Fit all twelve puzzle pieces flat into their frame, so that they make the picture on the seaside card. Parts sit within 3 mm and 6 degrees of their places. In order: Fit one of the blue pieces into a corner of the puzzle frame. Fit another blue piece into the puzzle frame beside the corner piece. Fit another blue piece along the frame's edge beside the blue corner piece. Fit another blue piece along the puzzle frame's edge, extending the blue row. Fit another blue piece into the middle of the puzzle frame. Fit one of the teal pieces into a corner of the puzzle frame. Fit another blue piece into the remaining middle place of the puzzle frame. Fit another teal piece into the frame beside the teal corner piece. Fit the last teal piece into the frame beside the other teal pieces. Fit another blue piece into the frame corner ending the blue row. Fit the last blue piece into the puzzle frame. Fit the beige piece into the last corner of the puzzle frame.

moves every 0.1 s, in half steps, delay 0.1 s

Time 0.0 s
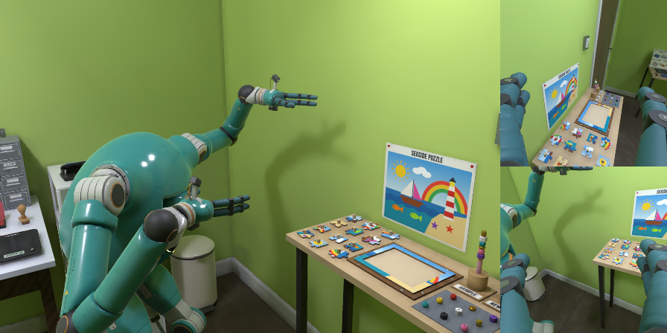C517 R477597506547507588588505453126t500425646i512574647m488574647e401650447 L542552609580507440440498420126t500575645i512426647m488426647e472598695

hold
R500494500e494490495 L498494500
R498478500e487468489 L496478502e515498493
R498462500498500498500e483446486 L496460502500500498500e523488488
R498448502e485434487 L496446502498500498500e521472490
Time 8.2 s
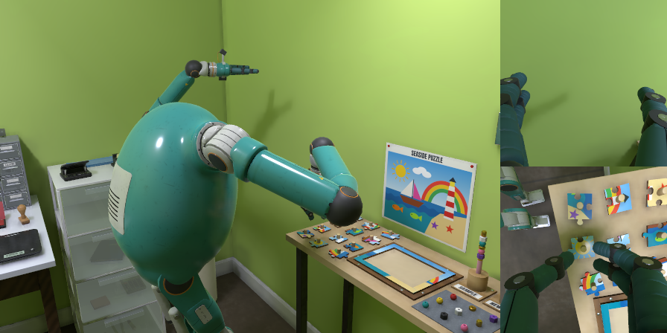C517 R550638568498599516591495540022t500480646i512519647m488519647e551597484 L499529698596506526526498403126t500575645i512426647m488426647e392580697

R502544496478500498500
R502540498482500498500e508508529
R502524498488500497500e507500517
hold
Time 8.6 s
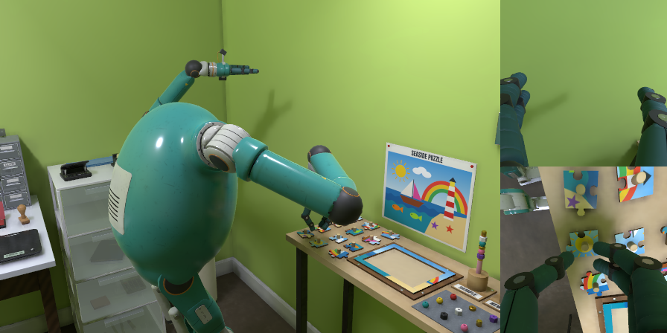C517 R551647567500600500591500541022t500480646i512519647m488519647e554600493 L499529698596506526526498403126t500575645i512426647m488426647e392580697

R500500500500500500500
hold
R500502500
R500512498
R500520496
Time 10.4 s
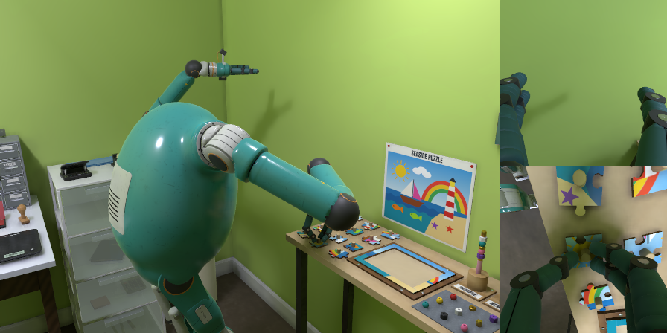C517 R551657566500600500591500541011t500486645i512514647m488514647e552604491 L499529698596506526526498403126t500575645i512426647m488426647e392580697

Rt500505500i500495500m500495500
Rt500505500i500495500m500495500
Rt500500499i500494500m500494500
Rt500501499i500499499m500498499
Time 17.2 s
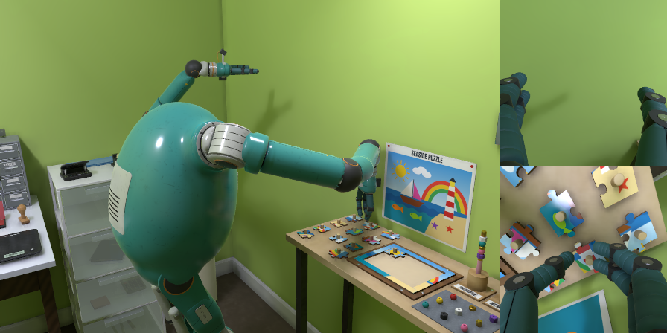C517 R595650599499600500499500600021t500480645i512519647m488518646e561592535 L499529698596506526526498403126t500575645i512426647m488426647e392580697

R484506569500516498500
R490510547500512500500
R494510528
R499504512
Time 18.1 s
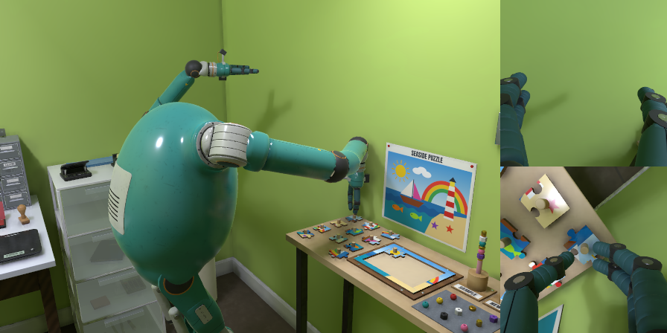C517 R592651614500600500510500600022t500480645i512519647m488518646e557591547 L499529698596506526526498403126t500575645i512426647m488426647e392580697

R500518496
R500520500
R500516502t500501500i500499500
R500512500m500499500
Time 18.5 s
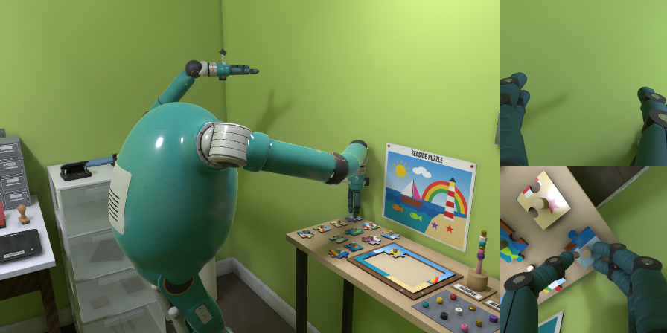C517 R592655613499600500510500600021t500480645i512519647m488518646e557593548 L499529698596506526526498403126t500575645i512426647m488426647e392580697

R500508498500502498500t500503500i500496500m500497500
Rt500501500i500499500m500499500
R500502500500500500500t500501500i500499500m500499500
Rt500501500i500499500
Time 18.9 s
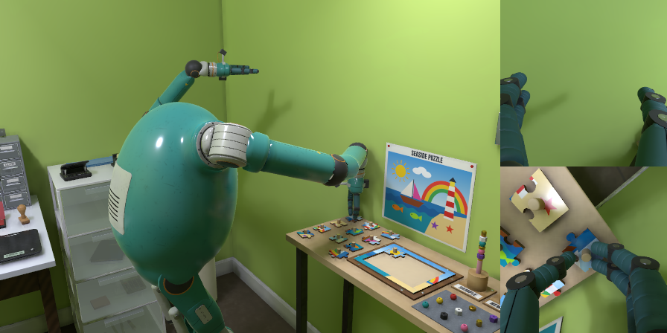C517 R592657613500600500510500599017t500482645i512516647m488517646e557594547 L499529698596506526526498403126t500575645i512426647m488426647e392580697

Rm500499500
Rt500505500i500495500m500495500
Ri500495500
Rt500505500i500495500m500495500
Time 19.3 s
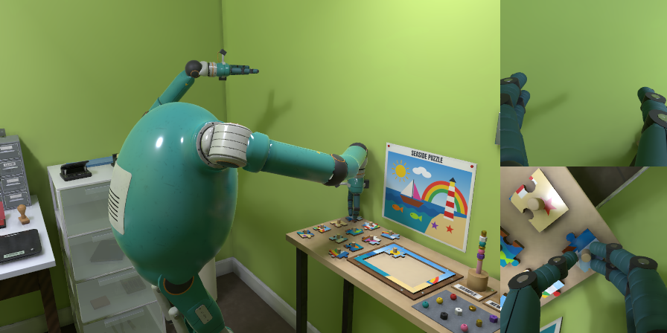C517 R592657613500600500510500599012t500485645i512514647m488514647e556594547 L499529698596506526526498403126t500575645i512426647m488426647e392580697

Rt500505500i500495500m500495500
Rt500505500i500495500m500495500
Rt500505500i500494500m500495500
Rt500501499i500498499m500499499
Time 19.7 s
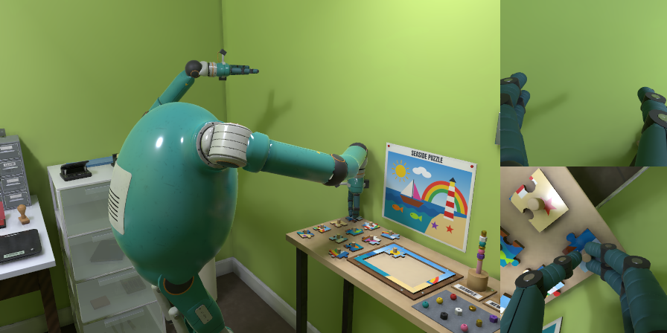C517 R592657613500600500510500599002t500490646i512509647m488509647e556594547 L499529698596506526526498403126t500575645i512426647m488426647e392580697

Rt500501499
hold
hold
Rm500499500
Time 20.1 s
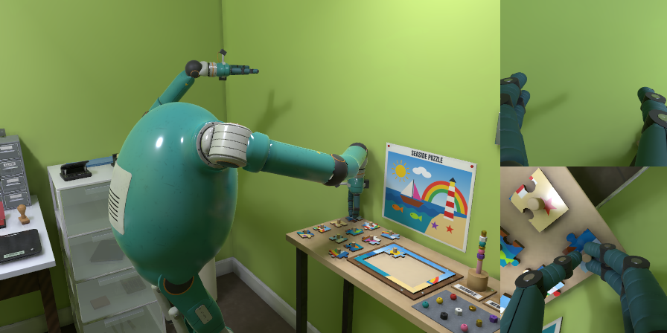C517 R592657613500600500510500599002t500490646i512508647m488510646e556594547 L499529698596506526526498403126t500575645i512426647m488426647e392580697

hold
R500494500
R500484500
R501472492
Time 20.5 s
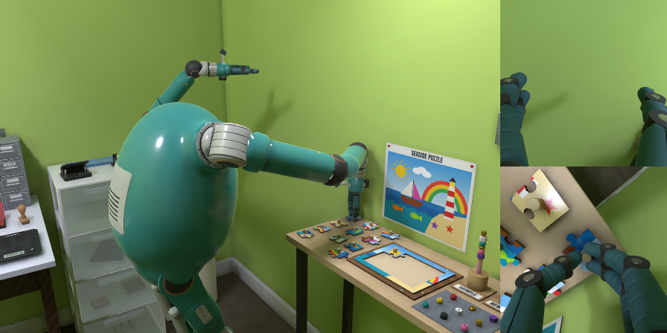C517 R592655613500600500510500599002t500490646i512509647m488510647e557593547 L499529698596506526526498403126t500575645i512426647m488426647e392580697

R502464480
R504466458500502500500
R504476434e523496424
R506488412500502500500e520500405
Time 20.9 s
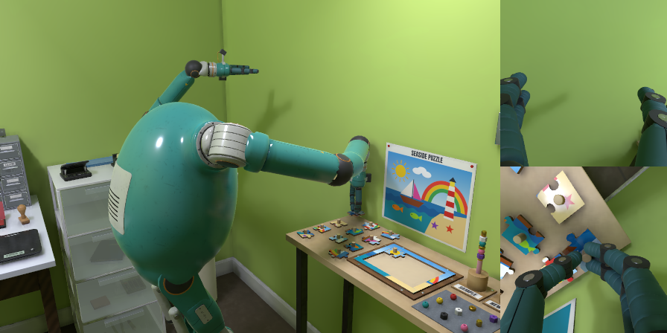C517 R593649604501600500511500599002t500490646i512509647m488510647e561592536 L499530698596506526526498403126t500575645i512426647m488426647e392580697

R507496396500504502500
R510498390
R508500388500504502500
R508500388
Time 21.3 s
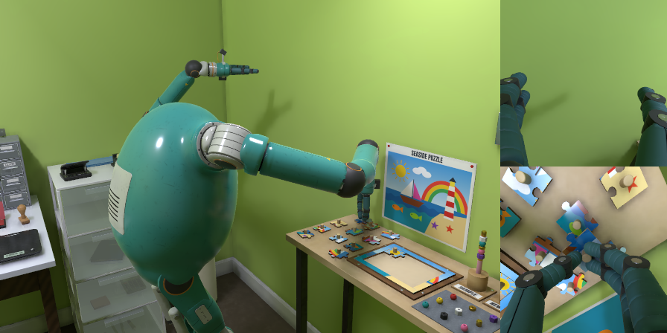C517 R594648581500600500514500599002t500490646i512509647m488510647e562592513 L499529698596506526526498403126t500575645i512426647m488426647e393580697

R508500388500502500500
R508500388500504500500
R508500388
R507502394500504502500
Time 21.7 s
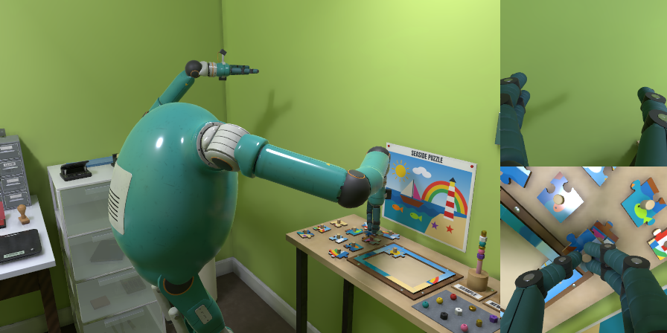C517 R596648556500600500516499599002t500490646i512509647m488510647e558590492 L499529698596506526526498403126t500575645i512426647m488426647e393580697

R506502406
R506504426498502500500
R505506448498502500500
R503514470
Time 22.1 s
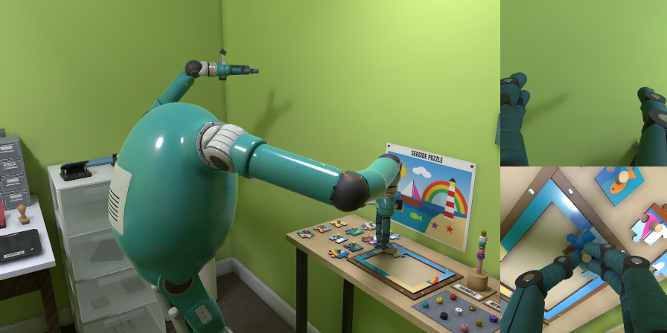C517 R597649540500600500518500598002t500490646i512509647m488510647e553586480 L499529698596506526526498403126t500575645i512426647m488426647e393580697

R501526488
R500526498
hold
R500502500
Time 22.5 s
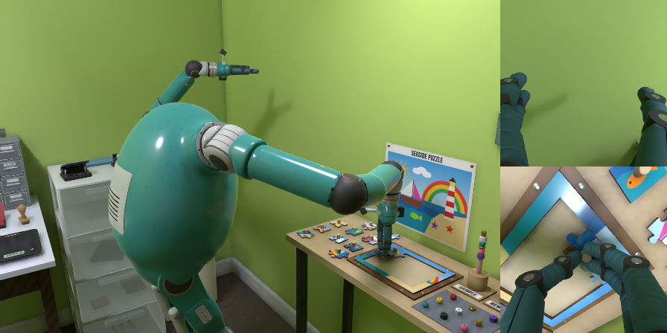C517 R597653538500600500518500598002t500490646i512509647m488510647e552587479 L499529698596506526526498403126t500575645i512426647m488426647e393580697

hold
hold
R500504498500500498500
R500506498500498496500
R500506498
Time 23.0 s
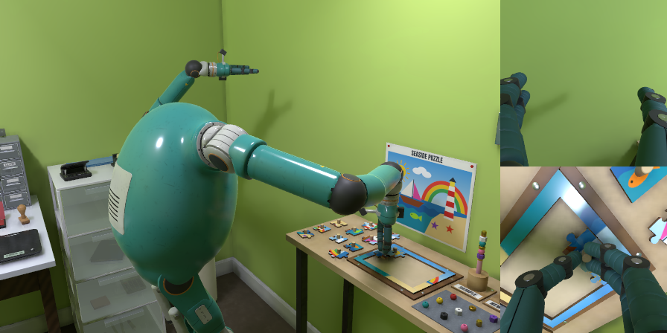C517 R597654538501600500517500598002t500490646i512509647m488510647e552587478 L499529698596506526526498403126t500575645i512426647m488426647e393580697

R500506500
R500508502
R500508502
R500508500e502496502
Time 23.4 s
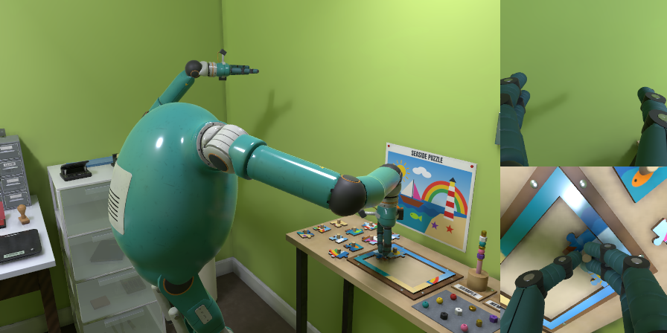C517 R597655538502600500517500599002t500490646i512509647m488510647e552588478 L499529698596506526526498403126t500575645i512426647m488426647e393580697

R500510500
hold
hold
hold
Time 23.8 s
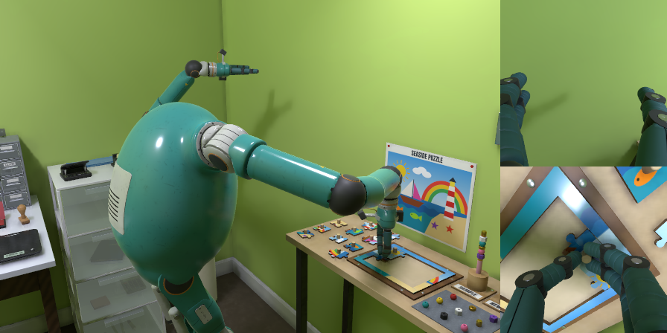C517 R597656538502600500517500599004t500489646i512509647m488510647e552588479 L499529698596506526526498403126t500575645i512426647m488426647e392580697

Ri500500501
Rt500501500i500500501
Rt500499500i500501500m500501500
Rt500498500i500502499m500502500
Rt500496500i500504499m500504500
Rt500495500i500505500m500505500
Ri500505500m500505500
Rt500497500m500502500
R500498500t500496500i500504500m500503500
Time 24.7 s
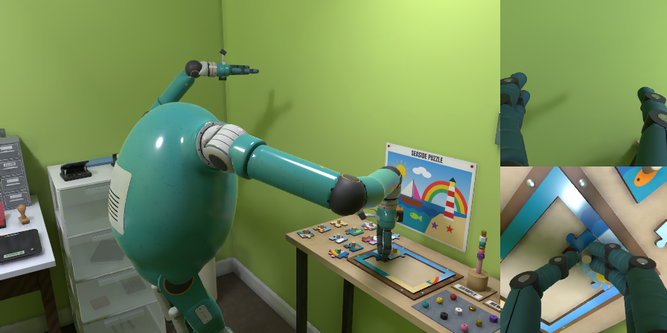C517 R597657538502600500517500599013t500484646i512514646m488515647e552588479 L499529698596506526526498403126t500575645i512426647m488426647e392580697

R500482500t500496500i500504500m500503500
R498466500498502500500m500503500
R491468509498508500500
R482480521500518500500
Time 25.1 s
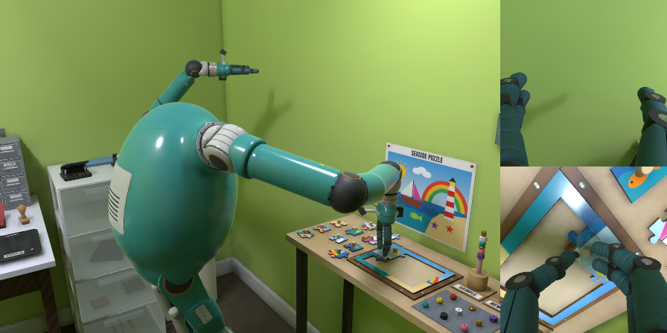C517 R596651539502600499520500598021t500480646i512518646m488518647e552586479 L499529698596506526526498403126t500575645i512426647m488426647e392580697

R471490538500530500500
R457494552500542500500
R446496568500552502500
R439498575500560502500
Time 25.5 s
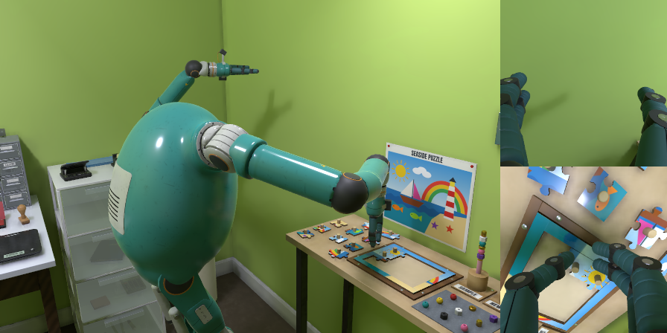C517 R588649550501600499548500588021t500480646i512518646m488518647e554589483 L499529698596506526526498403126t500575645i512426647m488426647e392580697

R437500577500564500500
R437502577502562500500
R442502569502556500500
R451504560502550500500
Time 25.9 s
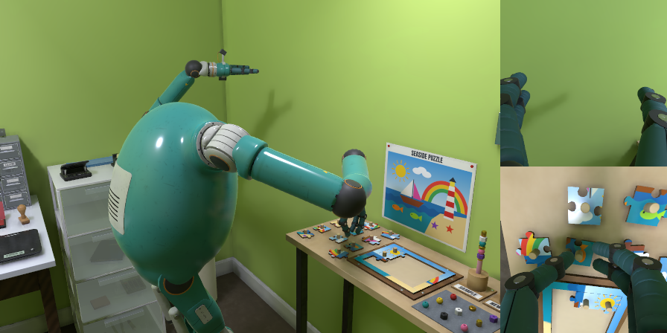C517 R576650564501600500578500562021t500480646i512518646m488518647e555595491 L499529698596506526526498403126t500575645i512426647m488426647e392580697

R464508543500538502500
R477512528500524502500
R489508513500512500500
hold
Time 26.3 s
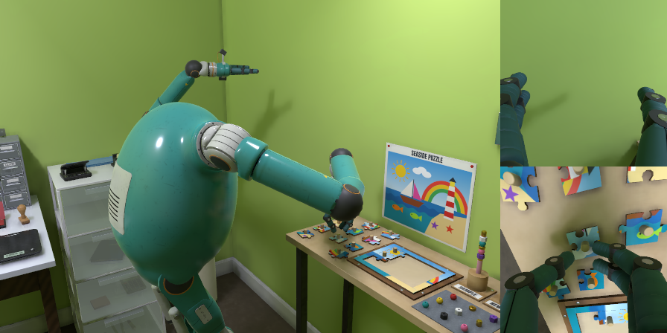C517 R569651573500600500591500541021t500480646i512518646m488518647e556601499 L499529698596506526526498403126t500575645i512426647m488426647e392580697

hold
hold
R500510500
R500518500
R498520500
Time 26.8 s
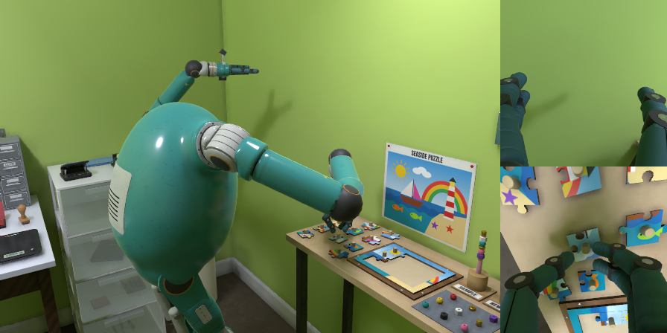C517 R569653573500600500591500541021t500480646i512518646m488518647e555602500 L499529698596506526526498403126t500575645i512426647m488426647e392580697

R500516500t500505500i500497500m500496500
R500514500502500500500t500502499i500499500m500499500
R500512500t500502499m500499500
Rt500501500m500499500
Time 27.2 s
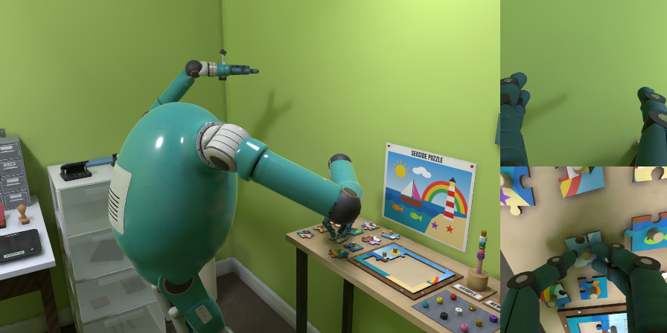C517 R568656573500600500591500541017t500483645i512517646m488517647e554603499 L499529698596506526526498403126t500575645i512426647m488426647e392580697

R500502500t500502500
Ri500497500m500497500
Rt500504500i500496500m500495500
Rt500504500i500496500m500495500
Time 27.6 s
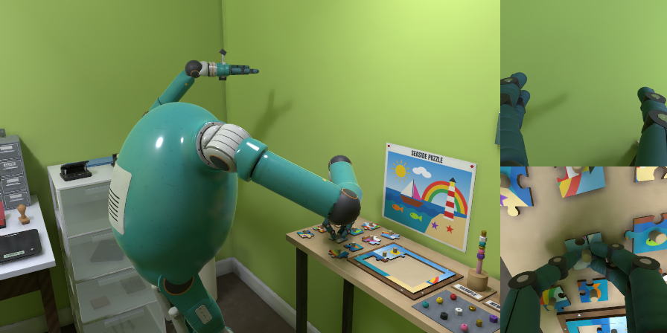C517 R568657573500600500591500541014t500485645i512516646m488515647e554604499 L499529698596506526526498403126t500575645i512426647m488426647e392580697

Rt500504500i500496500m500495500
Rt500504500i500496500m500495500
Rt500504500i500496500m500495500
Rt500504500i500495500m500494500
